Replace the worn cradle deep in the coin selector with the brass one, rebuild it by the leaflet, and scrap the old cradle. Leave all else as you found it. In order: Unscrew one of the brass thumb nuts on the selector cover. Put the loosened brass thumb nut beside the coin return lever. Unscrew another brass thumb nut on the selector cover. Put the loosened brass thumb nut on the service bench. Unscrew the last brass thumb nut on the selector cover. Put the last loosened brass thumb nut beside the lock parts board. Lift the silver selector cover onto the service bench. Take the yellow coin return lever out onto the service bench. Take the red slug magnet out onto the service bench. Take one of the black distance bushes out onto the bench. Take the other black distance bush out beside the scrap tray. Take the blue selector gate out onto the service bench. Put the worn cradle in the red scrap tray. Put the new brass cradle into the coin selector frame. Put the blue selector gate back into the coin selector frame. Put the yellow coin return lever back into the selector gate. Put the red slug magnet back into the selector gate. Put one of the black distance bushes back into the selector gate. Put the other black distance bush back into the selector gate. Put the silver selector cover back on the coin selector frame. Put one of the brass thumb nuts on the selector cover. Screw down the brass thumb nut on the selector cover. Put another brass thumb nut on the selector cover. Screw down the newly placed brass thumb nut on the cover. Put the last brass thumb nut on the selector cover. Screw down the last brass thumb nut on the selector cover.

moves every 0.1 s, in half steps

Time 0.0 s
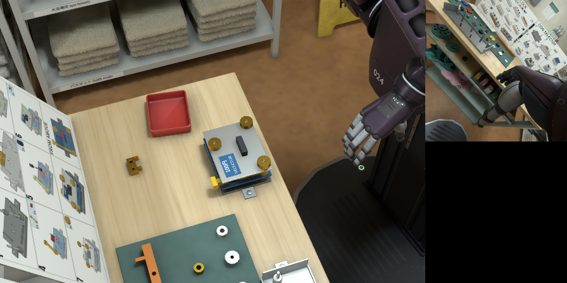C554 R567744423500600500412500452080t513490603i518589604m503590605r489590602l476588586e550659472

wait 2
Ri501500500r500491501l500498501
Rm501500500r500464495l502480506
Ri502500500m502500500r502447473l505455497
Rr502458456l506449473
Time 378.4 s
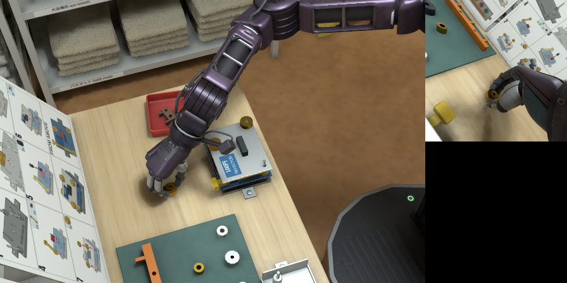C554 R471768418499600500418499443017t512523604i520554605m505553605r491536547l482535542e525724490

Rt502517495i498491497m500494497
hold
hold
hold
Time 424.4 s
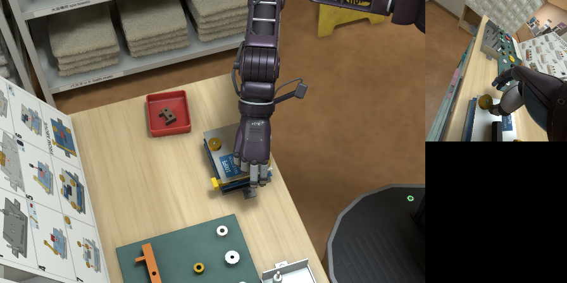C554 R514757420500600499489499401039t503513603i520565606m506565605r492534556l482533550e528715509

R534498501t513493501
R532496513t517498501
R512494522t511505501
R491498524t500507500
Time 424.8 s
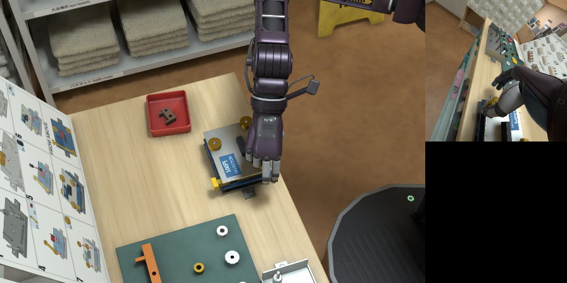C554 R519756422500600499489499401046t518506604i520565606m506565605r492534556l482533550e529715512

R483500519501500499500t495507500
R486502509
R493500502
R499500499501500501500
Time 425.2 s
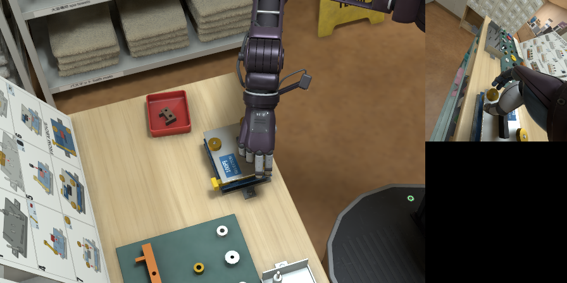C554 R516756425500600500489500401039t513513604i520565606m506565605r492534556l482533550e530715513

hold
hold
hold
Rt500505500i500493499m500495500
hold
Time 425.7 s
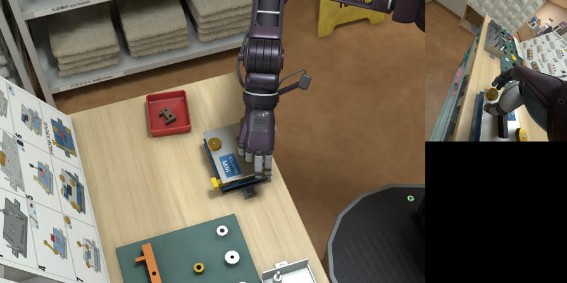C554 R516756425500600500489500401037t513514604i520563606m506564605r492534556l482533550e530715513

Ri500494500m500495500
Rt500504500i500495500m500495500
Rt500504500i500495500m500495500
Rt500504500i500494500m500495500
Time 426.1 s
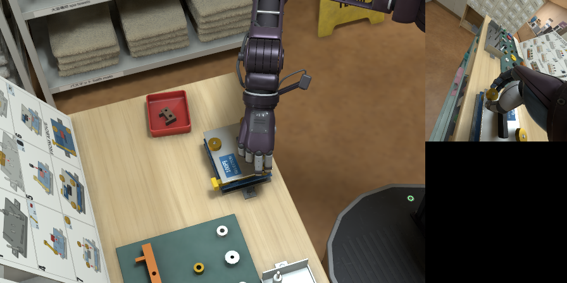C554 R516756425500600500489500401024t513519605i520556605m505557605r492534556l482533550e530715513

Rt500504500i499500500m500495500
Rt499505500m500495500
Rt500502499i499496499m500499499
Rt500508498i500492498m500497498r500500499l501500499
Rt501512497i499490498m499494497r500500497l501500498
Rt501512497
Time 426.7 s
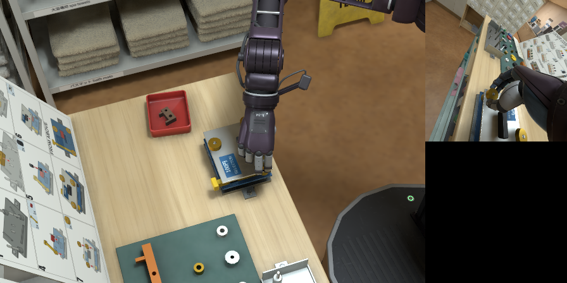C554 R516756425500600500489500401019t513523604i520554606m505554605r492534554l482533549e530715513

R503498500500508500500l501500498
R503498500500536500500r500500498l501500498e503486508
R503498500500562500500t502512497r500500498
R503498500500576500500r500500498l500500498
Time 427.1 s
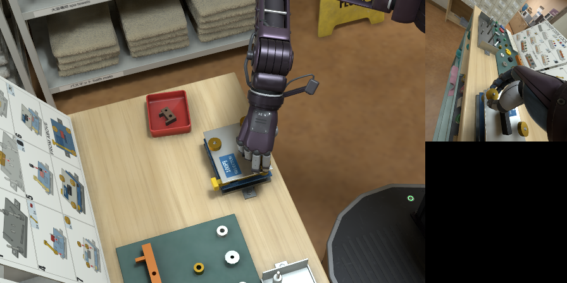C554 R516756425500600500468500405018t510523604i520554606m505554605r492533552l483533546e530713514

R501498499500580500500
R500500500500580500500t505513496i499491497m500491497r500500498l500500498e489488471
R500500500500580500500t505515496m500490496r500500498e487468458
R500500500500580500500t505516495i498491497m500489496r500501498l500501499e486446450
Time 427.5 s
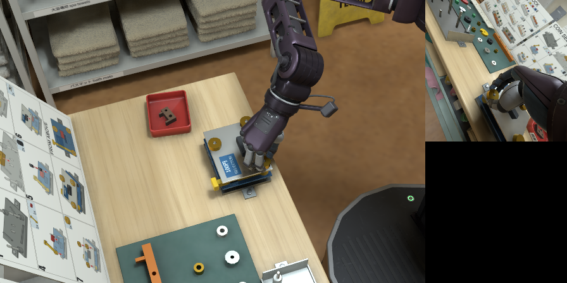C554 R516756425500600500424500435017t511524604i521552605m505555605r492533550l482533544e528710508

R500498500500574500500t506516495l500501499e490440440
R500498500500556500500r500501499e495450449
R500500500500538500500t508516495r500501499l500501499e498462463
R501500501500490500500e501510511
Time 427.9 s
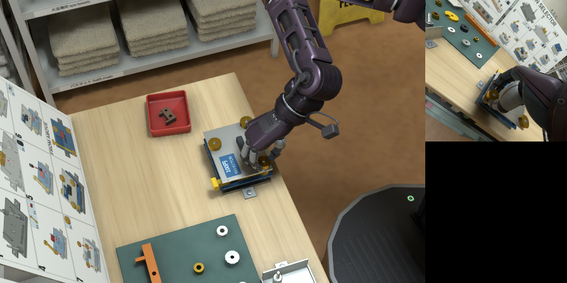C554 R516756425500600499405499469017t509524604i521552605m505554605r492534548l482534543e527700499

hold
R501500501t509517495r499501499
hold
hold
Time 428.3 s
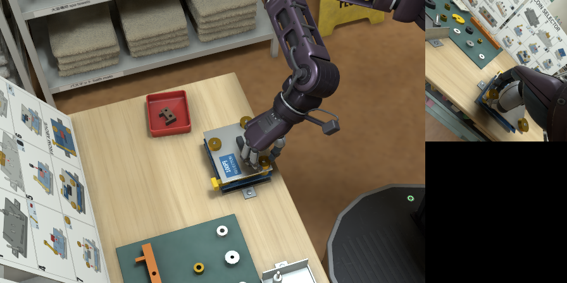C554 R516756425500600499408499460017t511524604i521552606m505554605r491535547l482535543e527703502

Rt505511497i498493498m500493497
Rt501503500i499498500m500498500
Rt500498500i500502500m500501500
Rt500497500i500504500m500504500
Rt501494499i500509499m500507499r500499501l500500501
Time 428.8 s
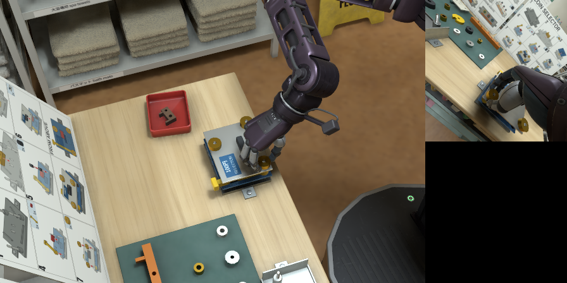C554 R516756425500600499408500460022t511521604i521555606m505556606r491536547l482535543e527703502

Rt501488500i500515499m500513500r500499504l500499503
Rt501492500i499511499m500509500r500499503
Ri499505500r500499506l501499504
Ri499500500l500500503
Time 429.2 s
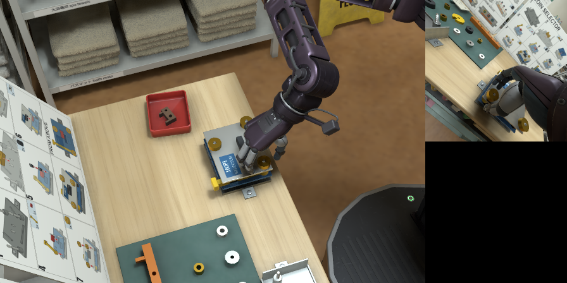C554 R516756425500600499408500460043t512512604i521568605m505567605r491534551l482534546e527703501

hold
R501492499m500499500r500500502l500500501
R501472499i500499500l500500501e506470503
R503450500e513444504
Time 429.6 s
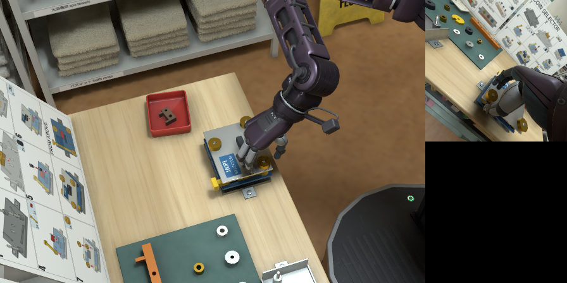C554 R516755425500600499408500460043t512512604i520567605m505567605r491534555l482534548e527701502

R504436501500498500500e520426505
R506434505500492500500e527424511
R512432514501480501500e531438534
R517436523501466501500e532464554
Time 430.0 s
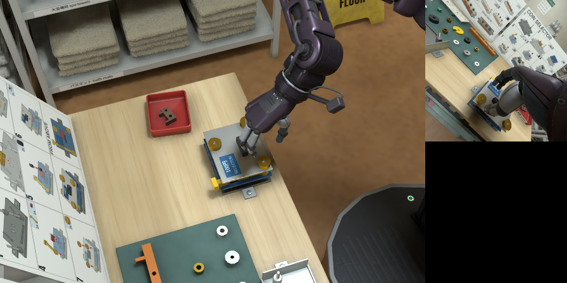C554 R517742426500600499411499454042t512512604i520567605m505566605r491534555l481534549e532687504

R523446531501454499500
R524458536501450499500
R523466531500454500500
R518474525500462500500
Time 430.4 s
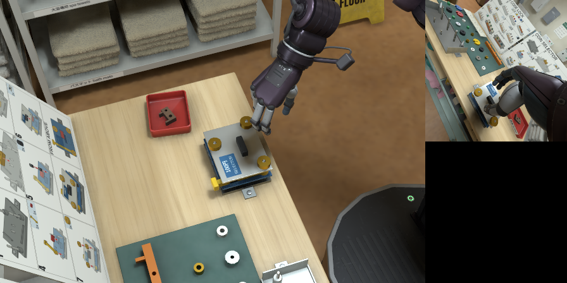C554 R521733432500600500427500432042t512512604i520567605m505566605r491534555l481534549e538687517

R512482514500476500500
R507492507501488499500
hold
R501498499500498500500
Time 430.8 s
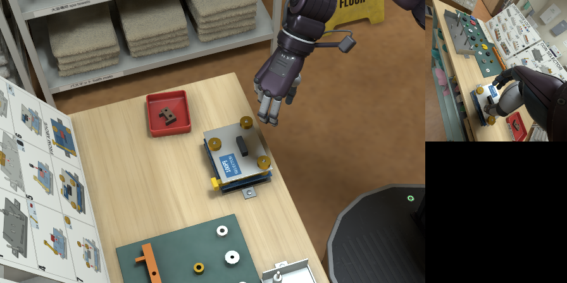C554 R523730435501600500438500421042t512512604i520567605m505566605r491534555l481534549e539688521

hold
hold
hold
hold
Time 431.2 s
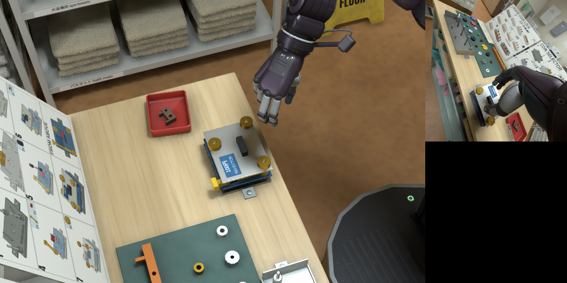C554 R523730435500600500439500421042t512512604i520567605m505566605r491534555l481534549e539688521

hold
hold
R503500500
hold
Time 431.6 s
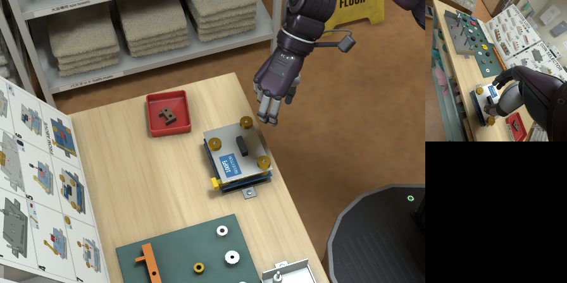C554 R523730435500600500439500421042t512512604i520567605m505566605r491534555l481534549e539688521

R501500499
done
